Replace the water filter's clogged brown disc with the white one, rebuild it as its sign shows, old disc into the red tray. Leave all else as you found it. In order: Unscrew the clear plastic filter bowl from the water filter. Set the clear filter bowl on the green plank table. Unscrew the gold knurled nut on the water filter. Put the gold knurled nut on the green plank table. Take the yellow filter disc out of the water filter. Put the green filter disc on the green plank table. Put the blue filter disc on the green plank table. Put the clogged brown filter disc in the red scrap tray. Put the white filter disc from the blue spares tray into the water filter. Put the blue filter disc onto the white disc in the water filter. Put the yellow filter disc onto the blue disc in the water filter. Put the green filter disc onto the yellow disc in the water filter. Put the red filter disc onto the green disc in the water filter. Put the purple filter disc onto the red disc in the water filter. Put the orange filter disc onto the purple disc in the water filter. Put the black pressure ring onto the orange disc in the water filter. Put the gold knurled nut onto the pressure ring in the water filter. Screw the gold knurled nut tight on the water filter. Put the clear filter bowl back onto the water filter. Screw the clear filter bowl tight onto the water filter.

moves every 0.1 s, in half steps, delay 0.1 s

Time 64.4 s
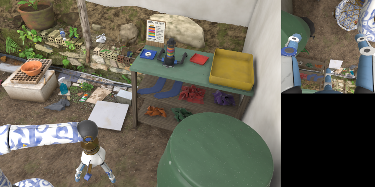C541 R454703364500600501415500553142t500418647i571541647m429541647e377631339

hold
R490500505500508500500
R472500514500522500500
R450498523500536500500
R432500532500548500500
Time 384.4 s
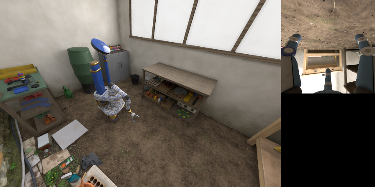C537 R502871541573558465564459566142t500418646i571541646m429541647e457753558

B519490502
B521490503
B523488504
B526487504
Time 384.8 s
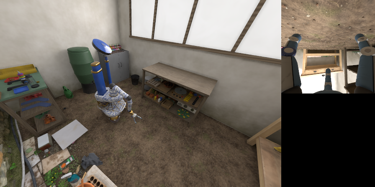C537 R510871535574558465563459566142t500418646i571541646m429541647e465753552

B528486503
B530485504
B531484504
B533483505
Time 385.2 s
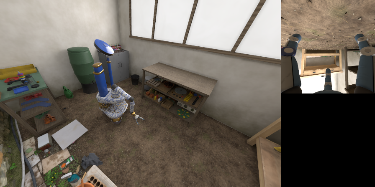C537 R522871528574558466562459567142t500418646i571541646m429541647e476753544

B535482505
B538481505
B539480505
B540480505
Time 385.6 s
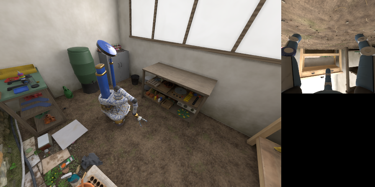C537 R537871519574558467561459568142t500418646i571541646m429541647e491753534

B542479506
B544478506
B546476506
B546476506
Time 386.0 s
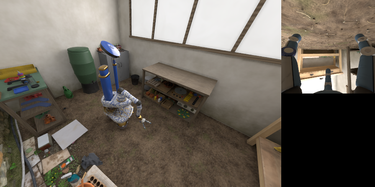C537 R555871508575558469560459569142t500418646i571541646m429541647e509753523

B548476507
B548476507
B550475507
B551474507
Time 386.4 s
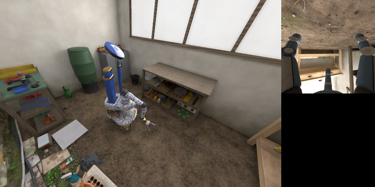C537 R575871497576558470559459570142t500418646i571541646m429541647e528753511

B552474507
B553473507
B553473507
B554472507
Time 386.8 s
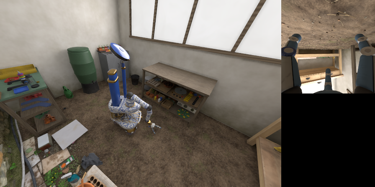C537 R597871485576558472557459571142t500418646i571541646m429541647e550753498

B554472507
B555472508
B555473508
B555473507
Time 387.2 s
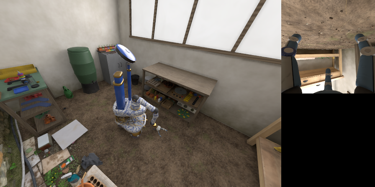C537 R620871473577558474556459573142t500418646i571541646m429541647e573753485

B555472507
B556472508
B556472508
B555472507
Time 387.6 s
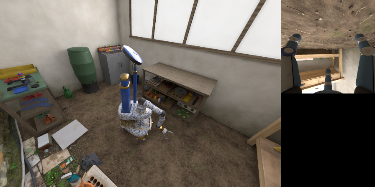C537 R644871462578558475554459574142t500418646i571541646m429541647e596753473

B554472507
B554472507
B554473508
B554473508
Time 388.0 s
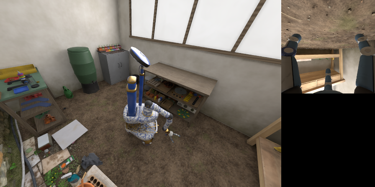C537 R667871451578558477552459575142t500418646i571541646m429541647e620753461

B552474507
B551474506
B550475507
B550475507
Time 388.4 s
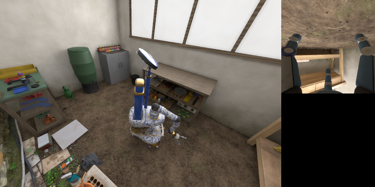C537 R690871441579558479551459576142t500418646i571541646m429541647e642753450

B548475507
B546476506
B546477506
B545478506
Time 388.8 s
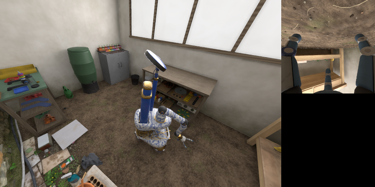C537 R711871433579558480549459577142t500418646i571541646m429541647e663753441

B543478506
B541479506
B539480505
B538481505
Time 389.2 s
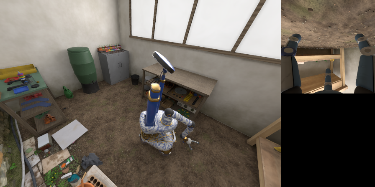C537 R729871426579558482548459578142t500418646i571541646m429541647e681753433

B536481505
B534482505
B532483504
B531485504
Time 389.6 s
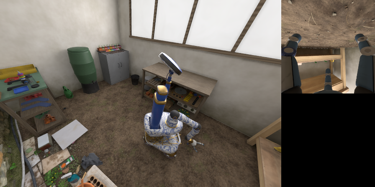C537 R745871420579558483547459579142t500418646i571541646m429541647e696753426

B529486504
B527487504
B525487503
B522488503
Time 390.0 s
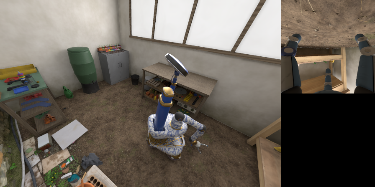C537 R757871416580558484546459579142t500418646i571541646m429541647e709753422

B519490503
B518491503
B516492502
B513493501
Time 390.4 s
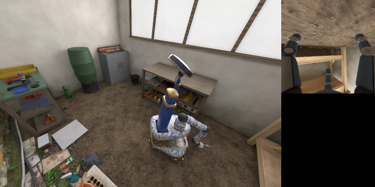C537 R765871413580558484545459580142t500418646i571541646m429541647e717753419

B511494501
B509496501
B506497501
B504498501
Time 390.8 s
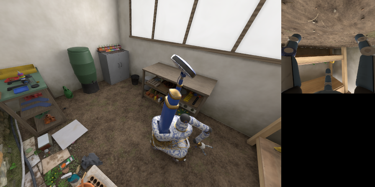C537 R769871412580558485545459580142t500418646i571541646m429541647e721753417

hold
hold
hold
hold
B501499502
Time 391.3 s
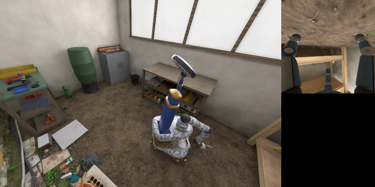C537 R770871412580558485545459580142t500418646i571541646m429541647e721753417

B503495507
B505489516
B508482525
B512477533
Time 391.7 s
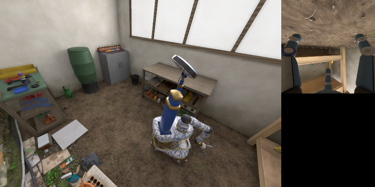C537 R773871414581558488541459582142t500418646i571541646m429541647e724753417

B515472540
B518467547
B520462554
B522458560
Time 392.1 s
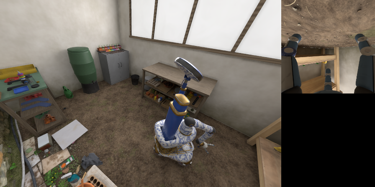C537 R782871420581558500529459587142t500418646i571541646m429541647e733753416

B525454566
B527451570
B529449574
B530447578
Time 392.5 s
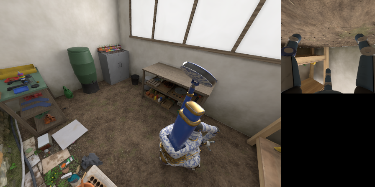C537 R794871432580558517511459591142t500418646i571541646m429541647e747753418

B531445580
B531444581
B532443583
B532443583
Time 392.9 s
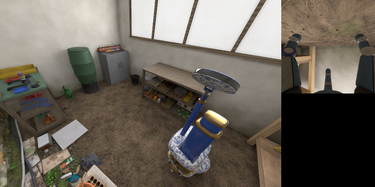C537 R804871449573558536488459591142t500418646i571541646m429541647e762753424

B532445580
B531446578
B530447576
B528450573
